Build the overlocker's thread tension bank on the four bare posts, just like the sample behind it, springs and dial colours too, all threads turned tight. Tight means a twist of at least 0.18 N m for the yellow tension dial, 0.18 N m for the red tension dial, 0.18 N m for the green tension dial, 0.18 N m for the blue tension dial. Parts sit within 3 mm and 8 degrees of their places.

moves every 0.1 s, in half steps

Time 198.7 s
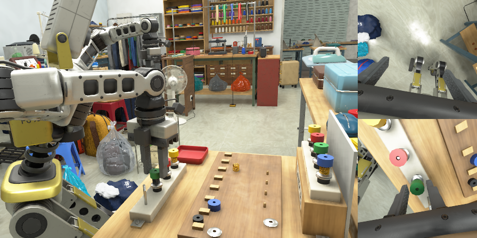C516 R482577407500600500585500447036e426517362 L468542565500600500539500408110e404499596

R501490498500486500500
R504474495500462500500e501514496
R510468488500436500496e504518495
R522474474500414500500e507518495
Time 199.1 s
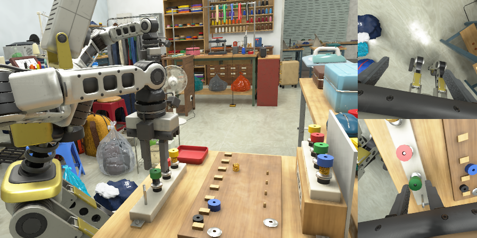C516 R483572406500600500596500471032e426519361 L468542565500600500539500408110e404499596

R528482466500402500500e508516496
R530492465500398500500e510518495
R527496465500398500500e511518496
R526498467500396500500e508514496
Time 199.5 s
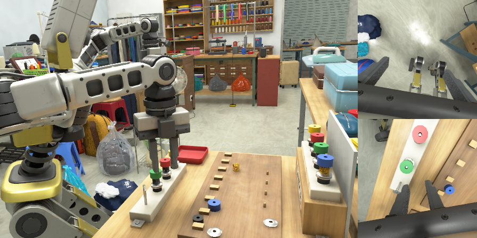C516 R489570399500600500590500543032e428523360 L468542565500600500539500408110e404499596

R525500471498396499500e510514498
R525500471498398499500e514514499
R524500468500398500500e510512498
R524502468500396500500e510512498
